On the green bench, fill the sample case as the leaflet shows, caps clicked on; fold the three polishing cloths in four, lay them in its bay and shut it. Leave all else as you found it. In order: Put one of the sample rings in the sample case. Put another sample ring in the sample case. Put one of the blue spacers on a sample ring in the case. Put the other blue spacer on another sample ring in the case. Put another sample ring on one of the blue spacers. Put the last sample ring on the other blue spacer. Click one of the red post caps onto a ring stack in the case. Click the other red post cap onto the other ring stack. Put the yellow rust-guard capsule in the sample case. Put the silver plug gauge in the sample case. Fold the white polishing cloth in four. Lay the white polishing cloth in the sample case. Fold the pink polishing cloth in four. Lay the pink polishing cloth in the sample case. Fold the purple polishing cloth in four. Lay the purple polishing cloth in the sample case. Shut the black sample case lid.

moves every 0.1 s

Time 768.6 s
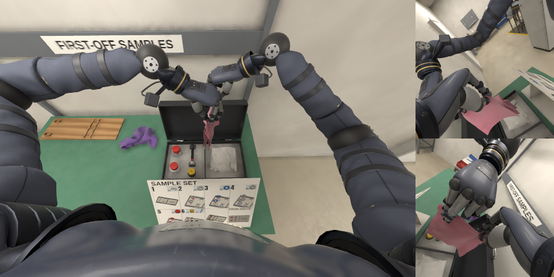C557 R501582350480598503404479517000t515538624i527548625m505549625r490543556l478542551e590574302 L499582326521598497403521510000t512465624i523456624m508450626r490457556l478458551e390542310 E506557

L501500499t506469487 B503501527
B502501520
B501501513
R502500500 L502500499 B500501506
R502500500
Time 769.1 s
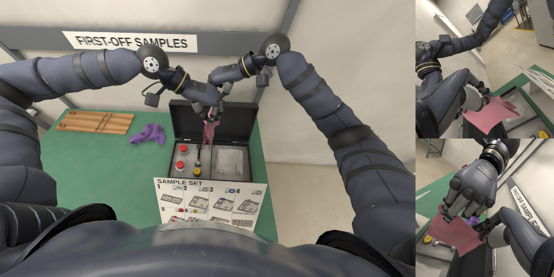C557 R501582350480598503404479517000t515538624i527548625m505549625r490543556l478542551e590574302 L499582326521598497403521510000t512465624i524456623m508450626r490457556l478458551e390542311 E506557

hold
hold
hold
hold
B500500500
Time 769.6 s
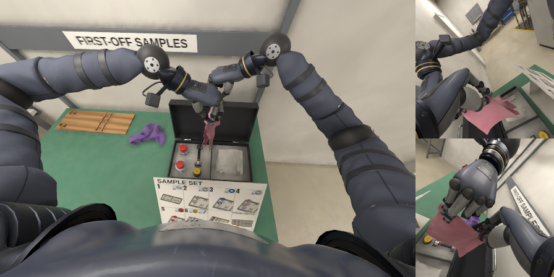C557 R502582350480598503404479517000t515538624i527548625m505549625r490543556l478542551e590574302 L499582326521598497403521510000t512465624i524456623m508450626r490457556l478458551e390542311 E506557

hold
hold
hold
hold
hold
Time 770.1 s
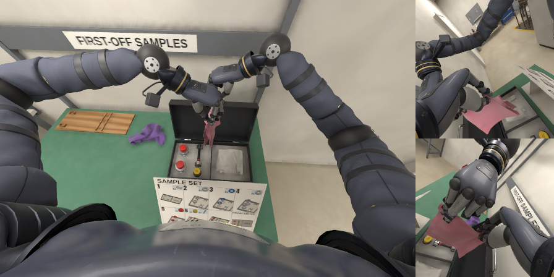C557 R502582350480598503404479517000t515538624i527548625m505549625r490543556l478542551e590574302 L499582326521598497403521510000t512465624i524456623m508450626r490457556l478458551e390542311 E506557

hold
hold
hold
hold
hold
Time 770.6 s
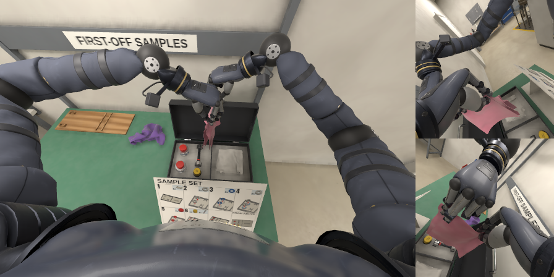C557 R502582350480598503404479517000t515538624i527548625m505549625r490543556l478542551e590574302 L499582326521598497403521510000t512465624i524456623m508450626r490457556l478458551e390542311 E506557

hold
R506505500 L506505500
R513510500 L513510500
R520515500 L521515500500501501500
R526519500 L526519500
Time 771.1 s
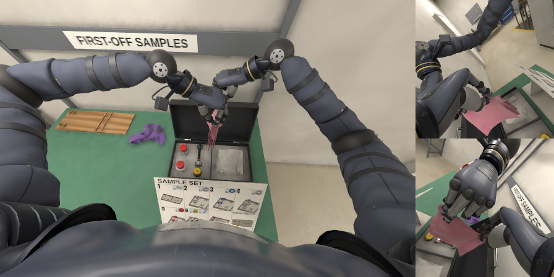C557 R507586350480598503404479517000t515538624i527548625m505549625r490543556l478542551e594576299 L504586326520598497403521511000t512465624i524456623m508450626r490457556l478458551e395543314 E506557

R530523499 L530522499500501501500
R531525499500499500500 L532524499501501500500e531506516
R531526499 L532526499501501500500
R530526499 L531526500501501500500
R530526499 L532526500500501500500
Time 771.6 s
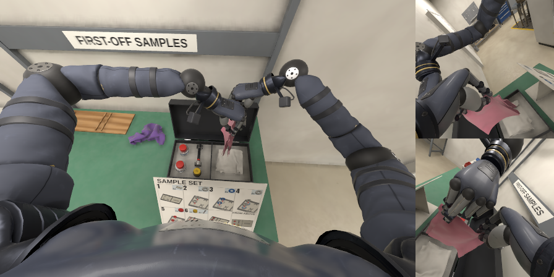C557 R523599350479598503404479517000t515538624i527548625m505549625r490543556l478542551e603582289 L520599326519598497403519514000t512465624i524456623m508450626r490457556l478458551e410548322 E506557

R531526499 L532526499500501501500
R532526499 L532526499501501501500e533512508
R531527499500499500500 L532526499501501500500e533513506
R530527499 L531527499501501500500e533515504
R530527498 L531528499501501500500e536514503
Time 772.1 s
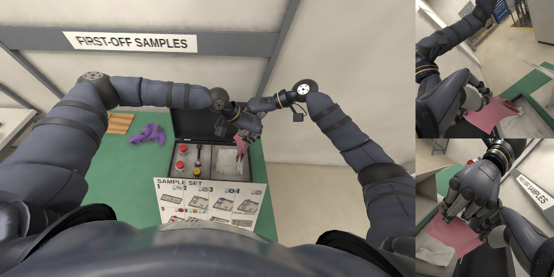C557 R539614350479598503404479516000t515538624i526548625m505549625r490543556l478542551e609585279 L537614326517598497403518516000t512465624i524456623m508450626r490457556l478458551e428556326 E506557

R530526498 L531527499501501501500e537514501
R531526498 L532526498e535517498
R532525498 L533525498501500501500e536517496
R533524498 L533524498501500502500e538515494
R533524498 L533524498501500502500e538518491
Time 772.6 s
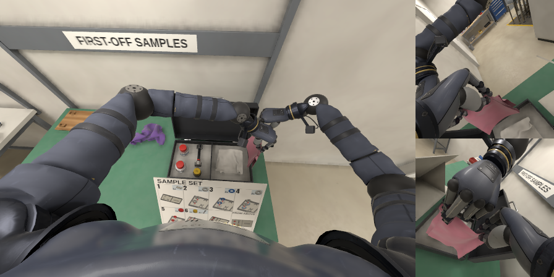C557 R557628349479598503404479516000t515538624i526548625m505549625r490543556l478542551e612587272 L555628325515599497403515517000t512465624i524456623m508450626r490457556l478458551e448565325 E506557

R531525498 L533525498501500502500e537526486
R527528499 L528529498501500503500e533532482
R522531499 L522531499501500503500e529533479
R513531499 L513531500501500503500e521529480
R505528499 L506529500501499502500e515519485
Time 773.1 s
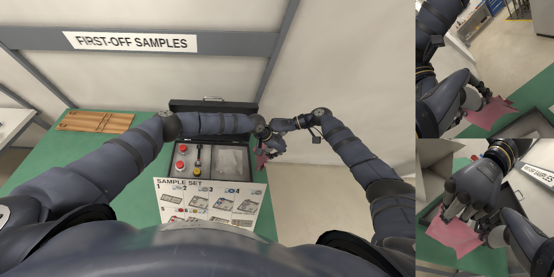C557 R570644348479598503404479516000t515538624i526548625m505549625r490543556l478542551e611590269 L568643324509600497402509518000t512465624i524456623m508450626r490457556l478458551e465580316 E506557

R500523500 L501523500501499502500e510511490
R499516500 L499516500501500502500
R495508500500500499500 L496509500
R491503501 L491504501e490506501
R486501501500500499500 L486501501e483509501
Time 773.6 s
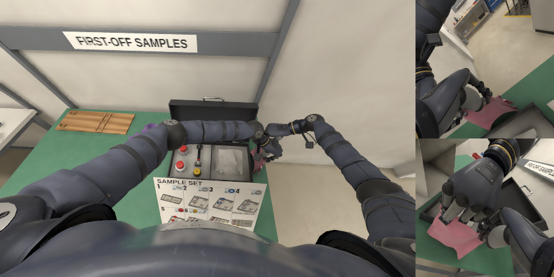C557 R568652348480598503403479516000t515538624i526548625m505549625r490543556l478542551e608593270 L567651324507600499402507518000t512465624i524456623m508450626r490457556l478458551e466584313 E506557

R482501501 L482502501
R479503501500500499500 L479503502
R477504501500500499500 L477504502
R477504501500500498500 L477505501
R478505501 L478506501
